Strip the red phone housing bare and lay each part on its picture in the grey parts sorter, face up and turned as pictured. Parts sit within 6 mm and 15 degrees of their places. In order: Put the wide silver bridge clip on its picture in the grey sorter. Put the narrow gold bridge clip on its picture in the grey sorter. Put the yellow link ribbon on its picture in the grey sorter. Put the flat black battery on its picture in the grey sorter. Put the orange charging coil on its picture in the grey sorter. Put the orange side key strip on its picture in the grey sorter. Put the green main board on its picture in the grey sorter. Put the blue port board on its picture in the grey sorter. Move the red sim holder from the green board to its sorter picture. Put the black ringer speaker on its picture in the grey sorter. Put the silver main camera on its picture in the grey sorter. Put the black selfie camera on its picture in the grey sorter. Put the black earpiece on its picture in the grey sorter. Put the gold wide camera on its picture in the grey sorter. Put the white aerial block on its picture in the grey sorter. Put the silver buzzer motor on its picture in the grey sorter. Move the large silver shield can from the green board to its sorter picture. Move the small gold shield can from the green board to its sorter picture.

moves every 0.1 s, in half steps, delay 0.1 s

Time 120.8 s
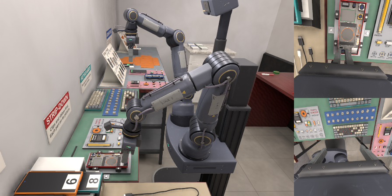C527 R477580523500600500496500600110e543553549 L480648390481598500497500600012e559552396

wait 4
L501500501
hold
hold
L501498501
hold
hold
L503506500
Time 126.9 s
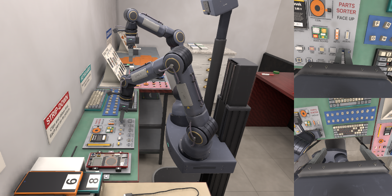C527 R477580523500600500496500600110e544553549 L467653471481598500497500600008e529555428

L501506499500500500506
hold
hold
hold
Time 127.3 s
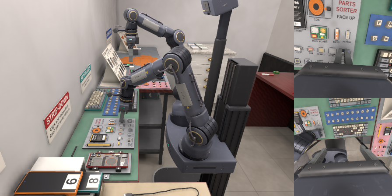C527 R477580523500600500496500600110e544553549 L467654471481598500497500600010e529555429

hold
hold
L501492499
L501486499
L500482494
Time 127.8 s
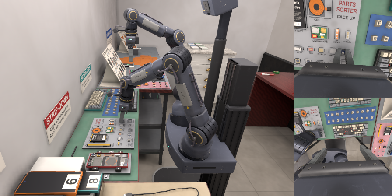C527 R477580523500600500496500600110e544553549 L467653471481598500497500600014e529555428

L498482489500500500506
L494488476
L489496461
L484500447499500499500
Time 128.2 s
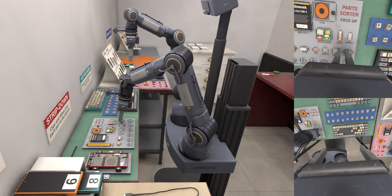C527 R477580523500600500496500600110e544553549 L465651468481598500497500600020e530555426

L481500436500500497500
L480498434500500497500
L481498438500500497500
L485498451
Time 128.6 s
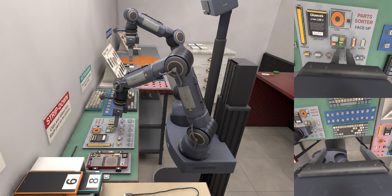C527 R477580523500600500496500600110e544553549 L460651453484599499497500600020e529555419

L489498464
L495498480500500500500
L498500489
L500504497
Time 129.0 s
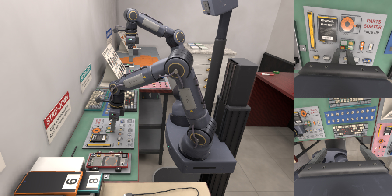C527 R477580523500600500496500600110e544553549 L459651448484599500497500600020e529555417

L501508499
hold
hold
hold
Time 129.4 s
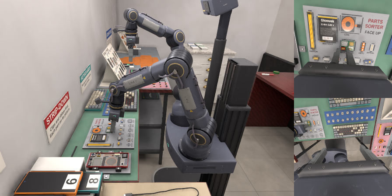C527 R477580523500600500496500600110e544553549 L459652448484599500497500600020e529556417

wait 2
L503506500
L503514500
L501514499
L501510499
hold
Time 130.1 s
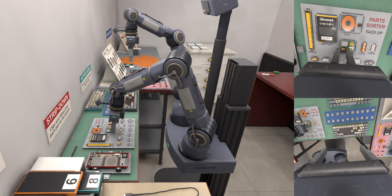C527 R477580523500600500496500600110e544553549 L459655448484599500497500600020e528556418

hold
L501500499500500500490
hold
hold
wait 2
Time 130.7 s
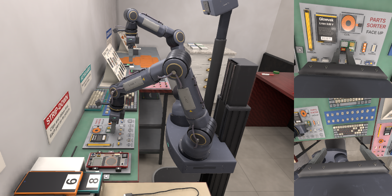C527 R477580523500600500496500600110e544553549 L459655448484599500497500600014e527556418

hold
L503500500500500500496
L503500500500500500505
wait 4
L500492500
L501486499
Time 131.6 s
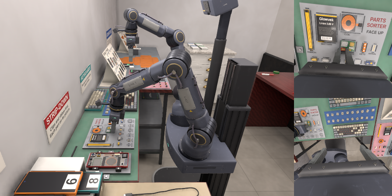C527 R477580523500600500496500600110e544553549 L459655448484599500497500600014e528556418

L507480499
L516478496
L532486490
L543494485
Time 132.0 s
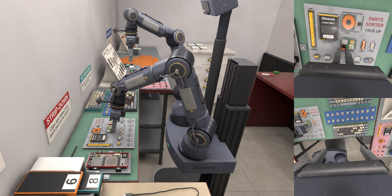C527 R477580523500600500496500600110e544553549 L461651447484599500497500600014e530555416

L544498483
L539498486
L529502490
L516504494
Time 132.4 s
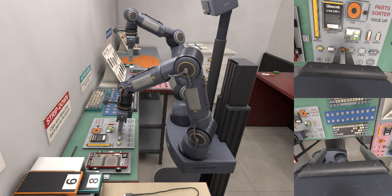C527 R477580523500600500496500600110e544553549 L469651444484599500497500600014e537553413

L506508497
L503508500
L503506500
hold
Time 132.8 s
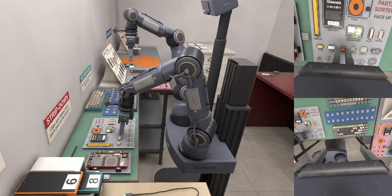C527 R477580523500600500496500600110e543553549 L470653444484599500497500600014e537553412

hold
hold
L500504500
L500510500
L500512500
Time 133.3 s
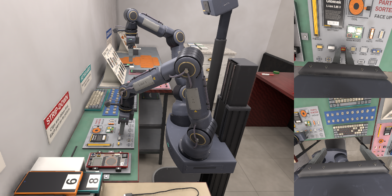C527 R477580523500600500496500600110e544553549 L470654444484599500497500600014e537553412

L501506499500500500510
L503502500500500500505
hold
hold
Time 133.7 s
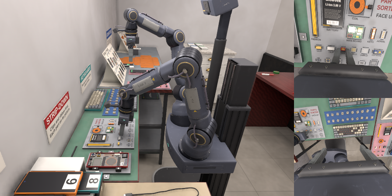C527 R477580523500600500496500600110e544553549 L470655444484599500497500600024e536553413

hold
hold
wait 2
L501492499
L501484499
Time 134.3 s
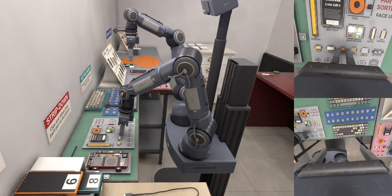C527 R477580523500600500496500600110e544553549 L470655444484599499497500600019e536553413

L502476493
L505472485501500499504
L510472466504500496500
L513474447506500495500
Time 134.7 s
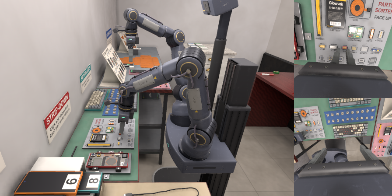C527 R477580523500600500496500600110e544553549 L471650442485599500497499600019e539552411

L518480426506500492500
L522486412507500490500
L524494399509500489500
L524498396510502490500
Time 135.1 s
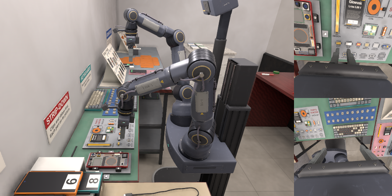C527 R477580523500600500496500600110e544553549 L475647423492599507497493600023e547552401

L522500400509502492500
L519500412506500492500
L517500433505500493500
L512500451503500494500
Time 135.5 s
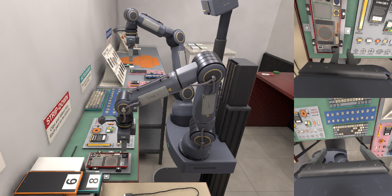C527 R477580523500600500496500600110e543553549 L478647406497599512497488599023e550553398

L507500469503500497500
L505504487
L504508496
L501510499
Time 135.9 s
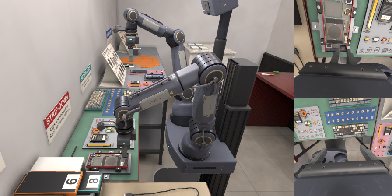C527 R477580523500600500496500600110e543553549 L479648400499599514497486599023e549553397

hold
hold
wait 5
L503498503
hold
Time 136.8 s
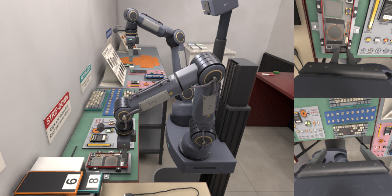C527 R477580523500600500496500600110e543553549 L479649400499599514497486599023e549553397

L501500501
hold
hold
L503504500
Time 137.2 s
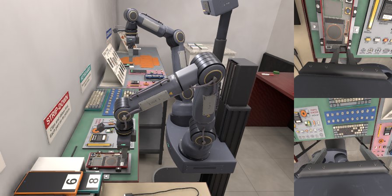C527 R477580523500600500496500600110e543553549 L479649400499599514497486599023e549553397

L503510500
L503512500
L501510501
L501504504
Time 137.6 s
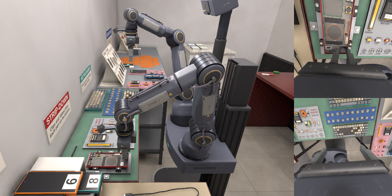C527 R477580523500600500496500600110e543553549 L480651400499599514497486599023e548553397

L500500506
L501498507496500498500
L501498504493500498500
L501498501492500500500
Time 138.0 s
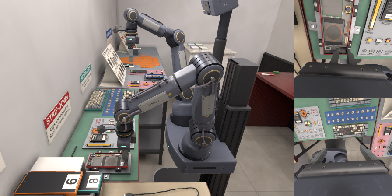C527 R477580523500600500496500600110e543553549 L479651401500599512497488599023e547553397

L501498501490500501500
L501498501490500501500
L501498501493500501500
L501500501
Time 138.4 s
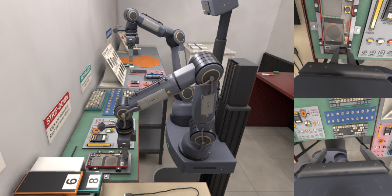C527 R477580523500600500496500600110e543553549 L479651401500600505497494600023e548553398

hold
hold
L501500501500500500497
hold
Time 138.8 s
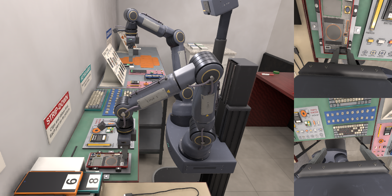C527 R477580523500600500496500600110e543553549 L479651401499600504497496600023e548553398

hold
hold
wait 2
L501494501
L503486503
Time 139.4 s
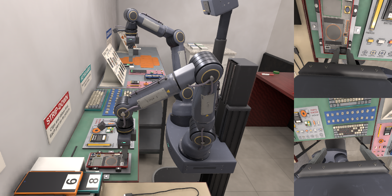C527 R477580523500600500496500600110e543553549 L479651401500600504497496600022e548553398

L501478507
L502474517
L501482537
L501492557
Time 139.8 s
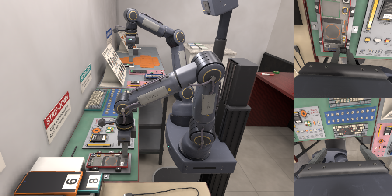C527 R477580523500600500496500600110e543553549 L479647403500600504497496600022e550553398

L501500578499500499500
L502500596497500500500
L502500608
L501498613
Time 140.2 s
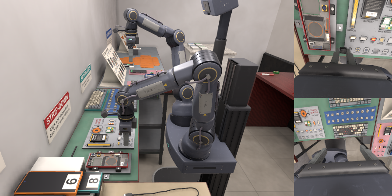C527 R477580523500600500496500600110e543553549 L479647419500600503497497600022e547552401

L501498619499500499500
L501498616
L503500618499500501500
L501500616
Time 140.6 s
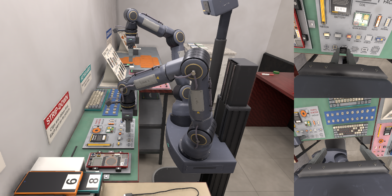C527 R477580523500600500496500600110e543553549 L479646443500600501497499600022e541552408

L500498606
L501502592500500500500
L503510577
L502520555
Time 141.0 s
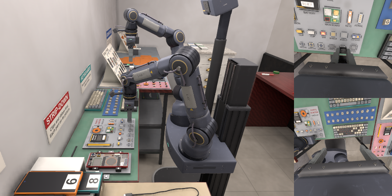C527 R477580523500600500496500600110e543553549 L479647465500600500497500600022e533553420

L500522533500500500500
L501520516e491506522
L501516504
L503512500
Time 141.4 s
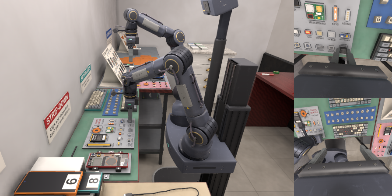C527 R477580523500600500496500600110e544553549 L479651474500600500497500600022e529555426

L501506499
hold
hold
hold
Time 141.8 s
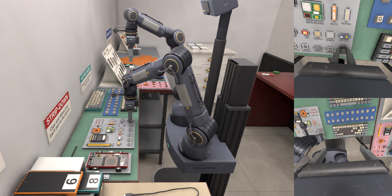C527 R477580523500600500496500600110e543553549 L479653474500600500497500600022e529555427

hold
hold
L503498497
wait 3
L501506499
L501512499
